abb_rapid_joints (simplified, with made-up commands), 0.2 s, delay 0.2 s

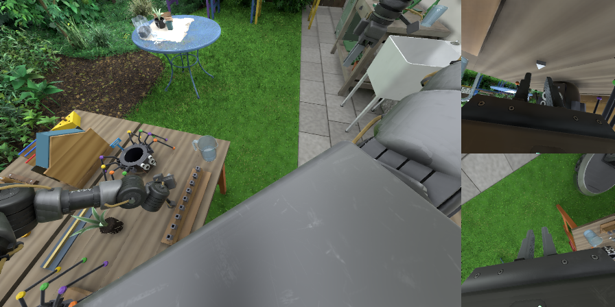R joints -15 129 -17 77 -54 49 -119, 395 -704 426, 12 7 -99, -54 84 0, 16. L joints 71 17 -122 104 -26 -67 140, 521 79 45, 69 -13 -71, 18 98 0, 28. Torso joints 835. Base. Camera 110 -36 717, 46 -28 -84, -51 -86 0
T_ROB_R: MoveAbsJ [-14.7,129.2,-17.1,76.7,-54.4,48.7,-118.7], v10, fine, tool0;
T_ROB_R: g_MoveTo 16.2;
T_ROB_L: MoveAbsJ [70.5,16.6,-122.3,103.6,-25.9,-67.4,140.1], v10, fine, tool0;
T_ROB_L: g_MoveTo 28.4;
Set_torso [835.0];
Set_base [0.0,0.0,0.0];

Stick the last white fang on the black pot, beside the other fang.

T_ROB_L: MoveAbsJ [70.5,15.0,-127.7,100.0,-16.9,-65.1,135.8], v150, fine, tool0;
Set_base [-0.3,0.0,0.0];
